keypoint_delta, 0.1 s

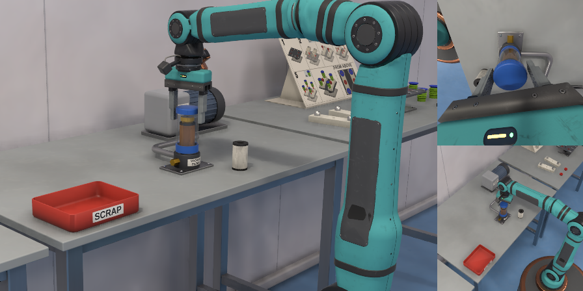R -69 396 1797, 0 100 0, -89 0 46, 68. Camera 530, 1 25 97, 100 -2 0

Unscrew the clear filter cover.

R500500499479501474521501527
